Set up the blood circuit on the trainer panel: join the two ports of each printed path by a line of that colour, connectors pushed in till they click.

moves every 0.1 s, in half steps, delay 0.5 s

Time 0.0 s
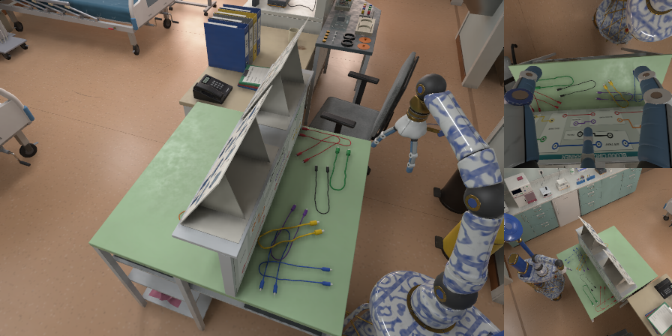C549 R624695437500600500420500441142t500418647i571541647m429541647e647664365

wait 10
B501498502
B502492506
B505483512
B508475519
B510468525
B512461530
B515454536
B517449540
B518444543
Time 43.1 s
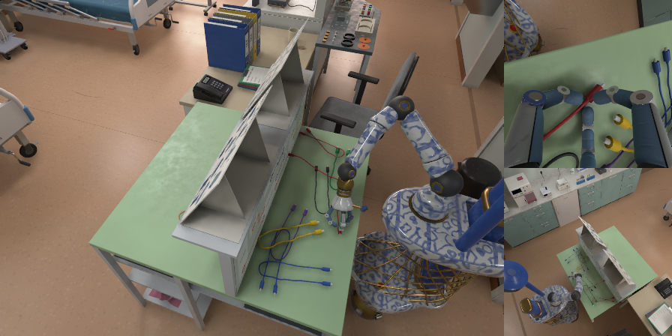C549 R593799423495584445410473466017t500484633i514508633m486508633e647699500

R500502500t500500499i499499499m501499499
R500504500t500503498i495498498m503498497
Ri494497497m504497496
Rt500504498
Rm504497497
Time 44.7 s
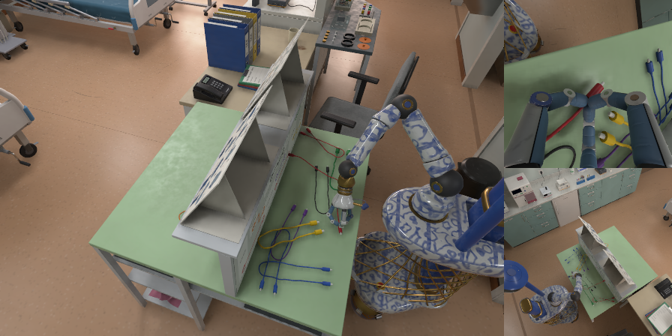C549 R593794423495584445410472466002t500491632i507504629m492506632e650697500

hold
hold
R500502500
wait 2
R496478502500506500500
R494454506500512500500t500506496i497498498m507494494
R492440509500514500500t500509494i493496495m511492490
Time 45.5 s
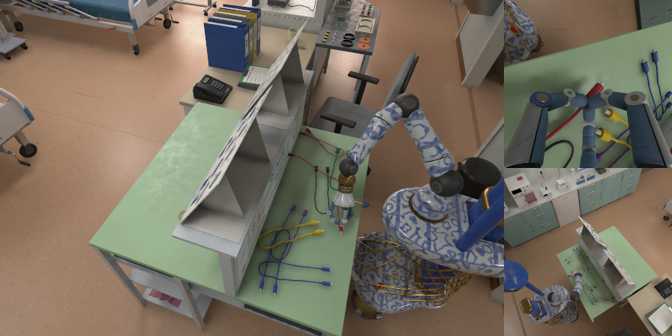C549 R593793423495583445410472466003t500491632i508505629m492506633e650696500

R489432510497516501500t500510493i492495494m513491489
R485426514497524501500t500511492i491495494m515489487
R481424519498530499500t500512491i490494492m516488485
R476440525497538501500t500513490i489494491m517487484
R471462529497544501500t500513491
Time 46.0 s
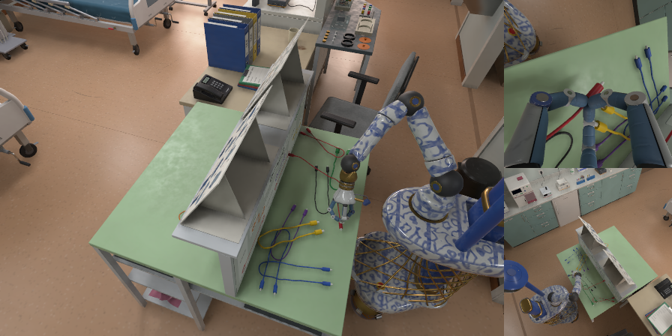C549 R592786424492584446408472472002t500491632i507504629m492506633e653693499

R468482530499546502500
R467500532499548502500
R467508532498548503500i490494492m515488485
R468508530498546503500t500513490i489493490m517487483
R468508530499548502500
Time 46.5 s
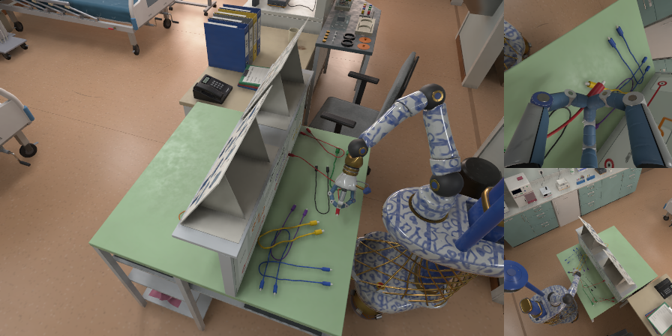C549 R586768429476583449404472499000t500492632i506503629m494507633e666681494

R468510530499548502500
R468510530501548503500i488493490
R467508532501548503500
R468506530501546503500
R468506530501546503500
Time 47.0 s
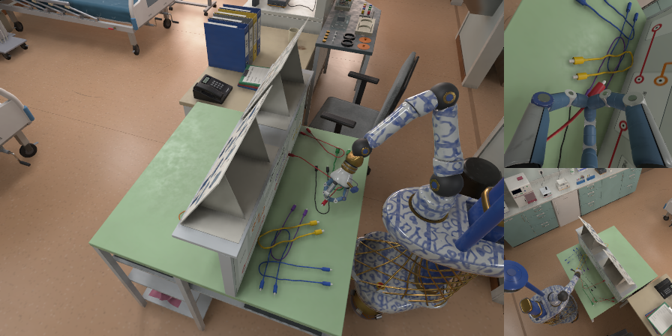C549 R576769438455581463414471542000t500492632i506504629m494507633e670673483

R470506526501544503500
R472504523501540503500
R475506522502538501500
R471508525502538501500
R467510524502538501500
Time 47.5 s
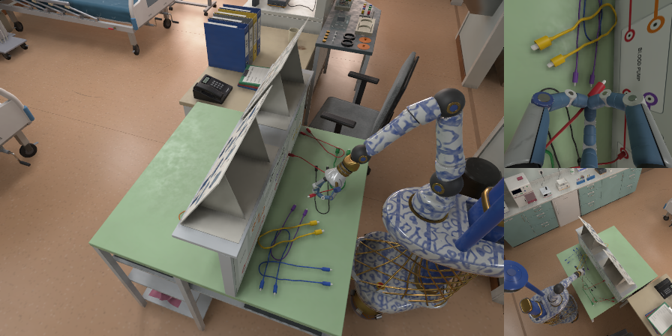C549 R567772447442580486441471575000t500492632i506504629m494507633e664667466

R455520529503538502500
R442534531503536502500
R440542527503526502500
R446544524503516499500
R455542517503510499500
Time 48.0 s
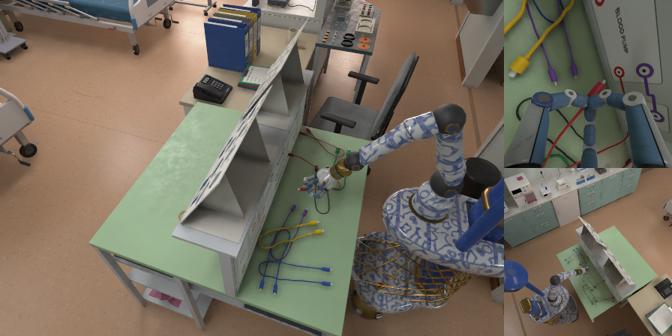C549 R559774455440580508474471592000t500492632i506504629m494508633e655666444

R462536512502506501500
R477522507
Rt500512491i489494491m515487485
Rt500510494i493496495m512489489
hold
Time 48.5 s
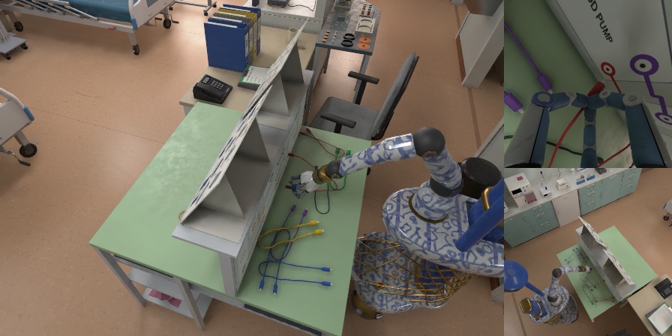C549 R544783462443579524498469595000t500492632i506504629m494508633e638678429

hold
R496500500499504497500t500510493i492495494m513488488
R491498499499510495500
R488498500499512495500e490514482
R488498500499512495500
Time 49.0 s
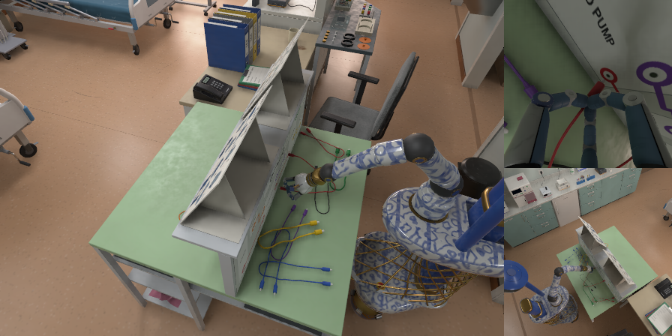C549 R540787464443578525500469595000t500493632i506504630m494508633e632683428

R492500502
R495500501
R495498501
R495500501
R493500503501500505500
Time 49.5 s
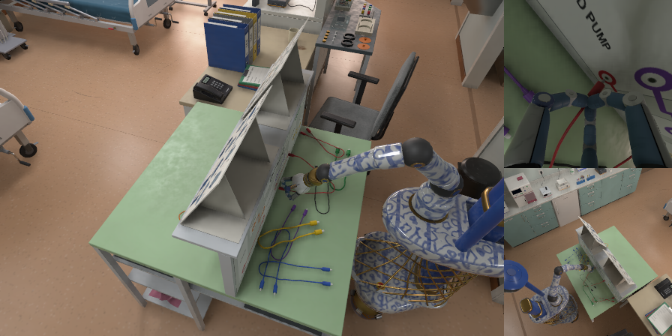C549 R538787464448581528505470595000t500493633i506504630m494508634e631685425

R495500504504498512500t500512492i490494492m515487486
R495500504507498516500t500513490i489494490m516487484
R500500500499502495500t500514489i487493489m518486482
hold
R499498502498500496500
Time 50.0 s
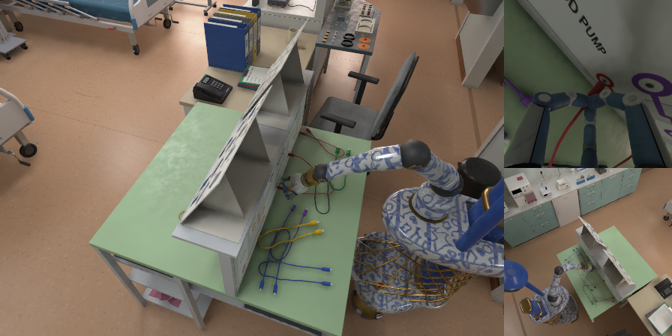C549 R536787464449581529507470595000t500493633i506504630m494508634e629687424

hold
hold
hold
R497500501501500505500
R499500502504498512500
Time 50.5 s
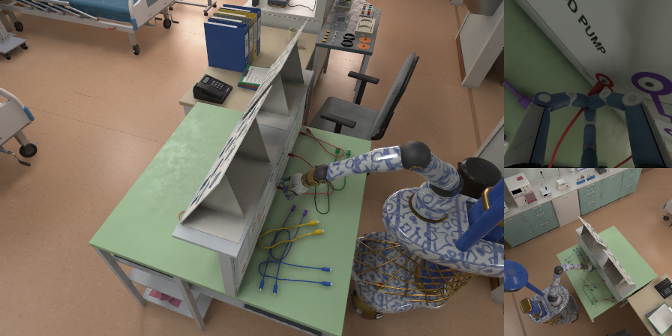C549 R536787464448580530507469595000t500493633i506504630m494508634e629687423

R500498500508496519500
R500498500508496521500
R497498501506498517500
R493500503
R490500505
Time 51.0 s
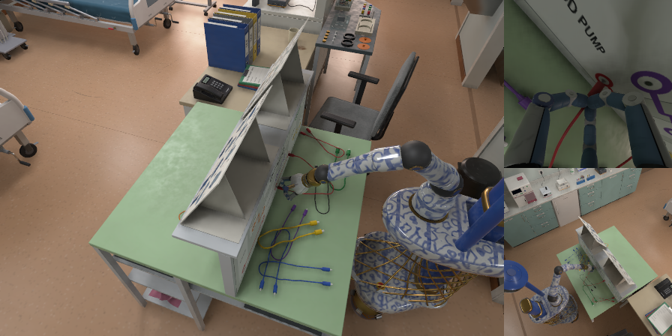C549 R536787464446578530508469595000t500493633i506504630m494508634e630687423

R485498505
R484498507
R484500507
R480500509
R478498510
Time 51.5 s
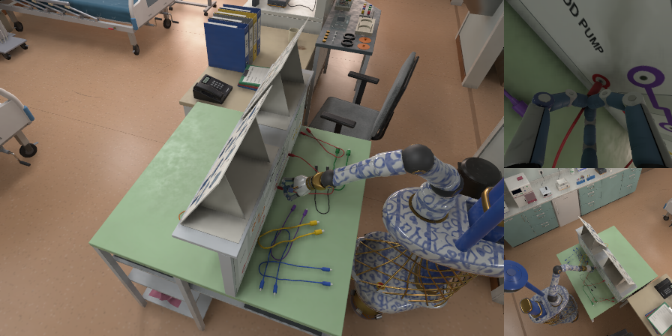C549 R536787464436569532510466593000t500493633i506504630m494508634e630687420

R476498509501500503500
R474498508
R473500510
R476498509
R473498510
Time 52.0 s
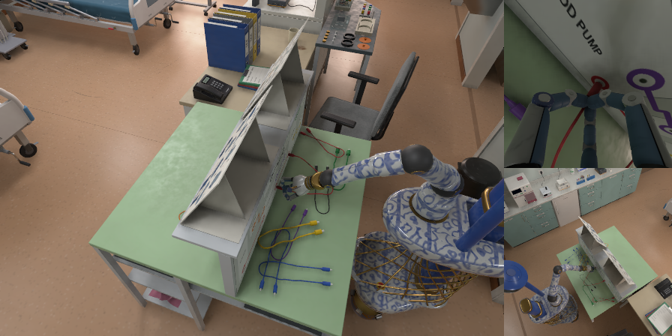C549 R535787465436570532510466593000t500492632i506504630m493507634e629688420

R469498512
R496504502500500500500
R497500501
R495500501500500500500
hold
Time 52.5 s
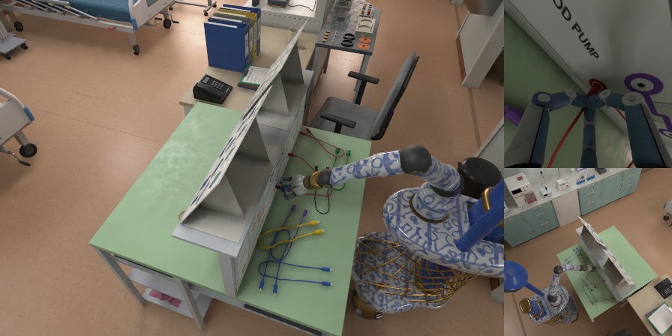C549 R534787465436570533510466593001t500492632i506504629m493507634e629689421

hold
hold
hold
R497498501t500512491i490494491m516488484
R500498500t500502496i498499497m505494492
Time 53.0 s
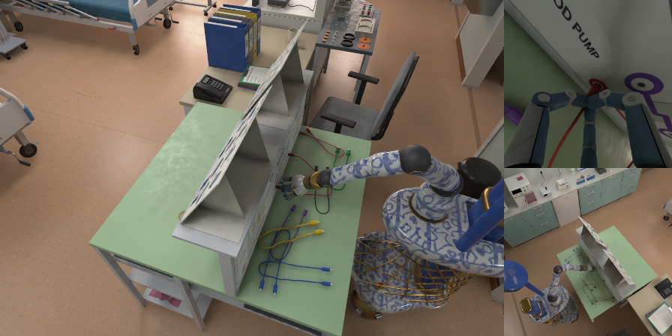C549 R534787465436569533510466593001t500492632i506504630m493507634e629688421

R505498499t500492500i508504502m494500498
R509498496t500489501i510506503m490502499
R513496494t500488501m489503500
R516494493500502500500t500494500m490503500
R521490492500506500500m496501501
R525486485499512497500t500501500m500500501
R529484475499526495500
R528484465497538493500m502500500
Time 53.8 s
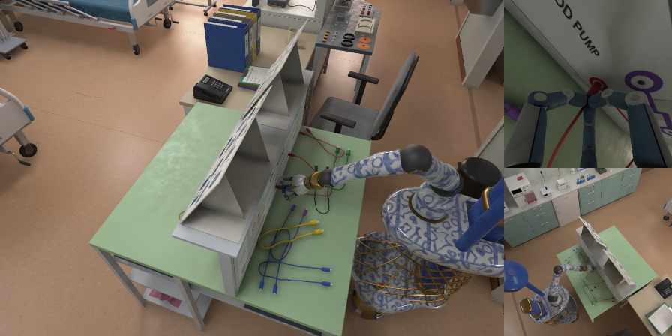C549 R535787465436569533510466593010t500486632i511506631m490507632e630688420

R518490457496548495500
R509498458494554494500
R502502457494554494500
R501504459494554494500
R499504462494554494500
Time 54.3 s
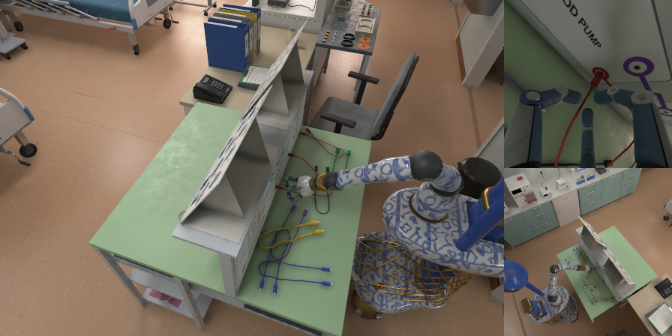C549 R542783460443571541523466591022t500481633i516509633m483510633e637690403

R497504466491552495500
R495506469490552497500
R492510474492550498500
R492518481492544498500
R495522490492536498500
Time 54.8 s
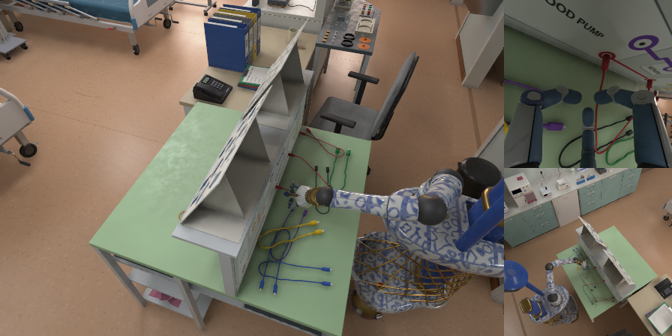C549 R545783451468576557559469574022t500481633i516509633m483510633e636710385

R493528500494530499500
R491534507496526500500
R495532509496520500500
R499526506496514500500
R501516503497508501500
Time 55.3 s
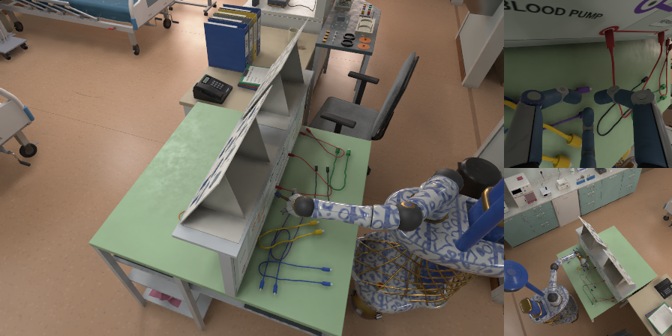C549 R544785443499581559587471541022t500481633i516509633m483510633e624724391

R500504500
hold
hold
hold
R501502503
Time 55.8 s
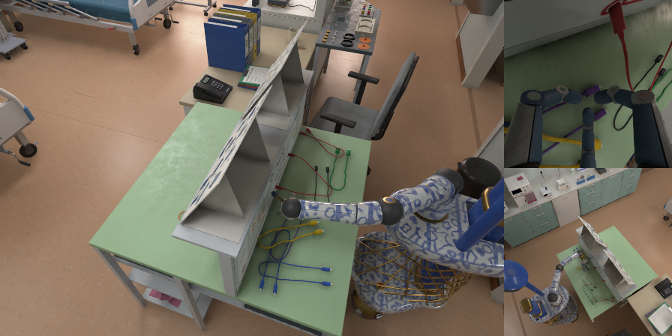C549 R544794443512583555593472522022t500481633i516509633m483510633e616732401

R503506507
R503508507
R504506505499500502500
R503506507
R503506507
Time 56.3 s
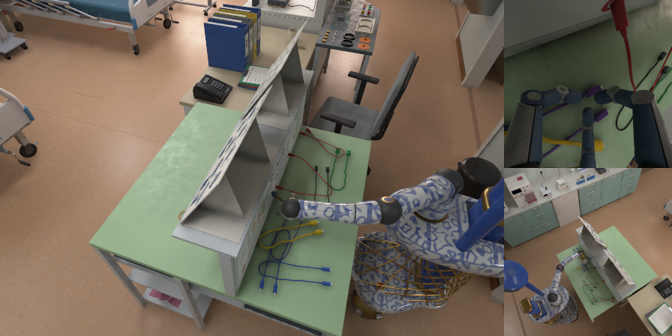C549 R544794443513583554594472521022t500481633i516509633m483510633e616732401

R502506504
R502506501
R502506501
R500506500
R500506500
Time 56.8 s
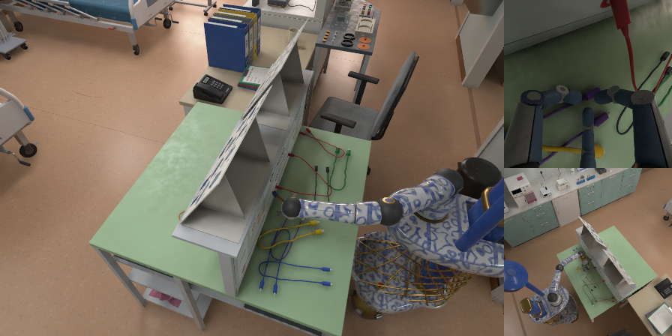C549 R544796445512583554594473521022t500481633i516509633m483510633e616732400

R499506502
R500506500
R500504500
R502504501
R502506501
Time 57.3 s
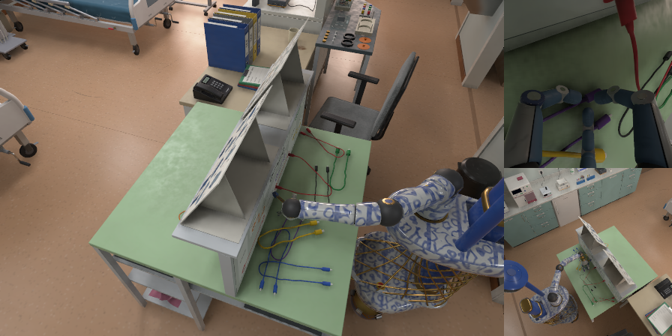C549 R545798445512583554594473521022t500481633i516509633m483510633e616733400

R500506500
R500500500
Rm499499500
Rt500499500
hold
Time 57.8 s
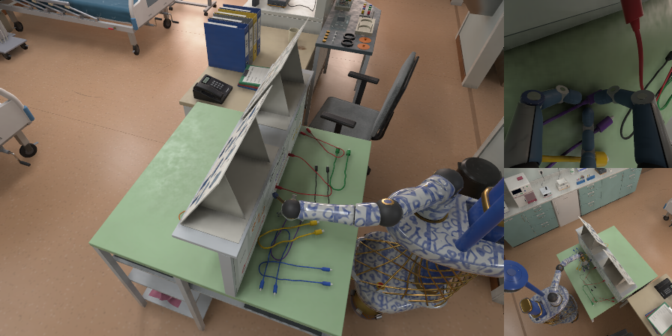C549 R545800446512583554594473521022t500481633i516509633m484510633e616733400

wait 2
R500502500t500504500i497498500m503498500
R501504498t500505500i496497500m504497500
R500506500i496497500
R500508500t500504500i499500500m504497500
Rt500504500m504497500
Rt500504500m504498500
Rt500504500i499500500m500499500
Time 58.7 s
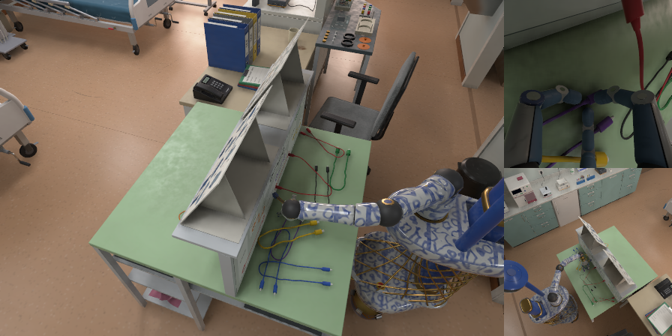C549 R545800446512583554594473521021t500481632i516509633m484510633e616733400

Rt500500499m501499499
R501500503t500502498i496497498m504497497
R501492503t500503498i494496497m506496496
R502484501
R500480500m504497497
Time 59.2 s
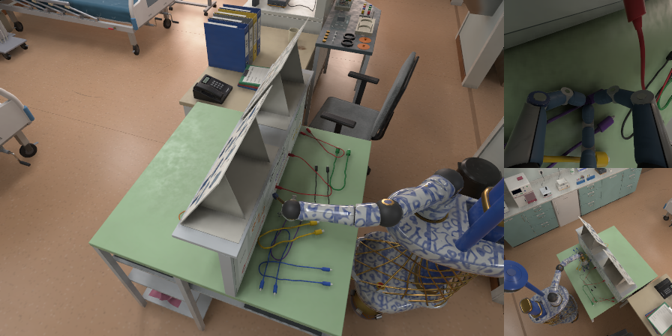C549 R545800445512583554594473521013t500488633i516509633m489507633e616734400

R500476500t500501500i500500501m502498499
R500476500t500502499i499500500m503498498
R500484500m504497498
hold
Ri498499499m504497497
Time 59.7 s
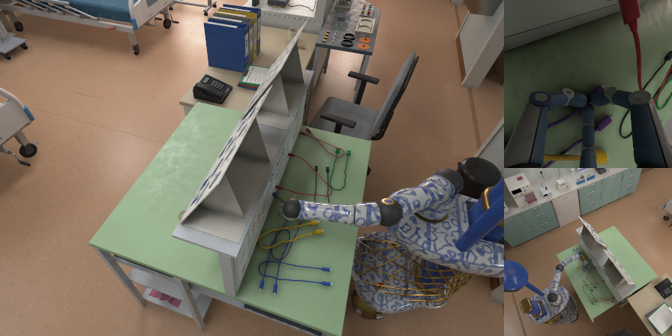C549 R545798446512583554594473521006t500490632i512507631m492505632e616733400

R502498501t500503498
hold
Rm504497497
hold
R503486499500498500500t500506497i496498498m508495494
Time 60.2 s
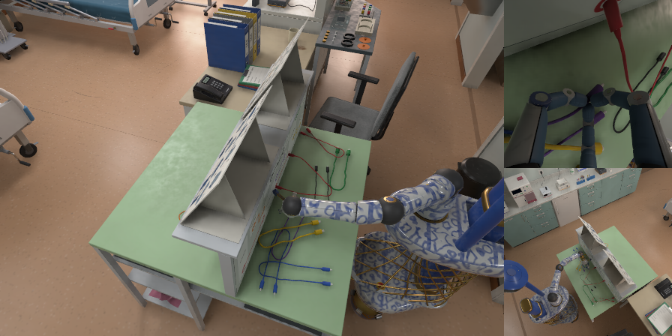C549 R545794445512583554594473521006t500490632i511506631m492505633e617730400

R507466497500496500500
R511448493501494498500m508494494
R517436491503490499500t500506496i497498498m509493493
R521430489504486500500t500508495i495497497m511492491
R521426489505482499500t500509494i494496496m513491490
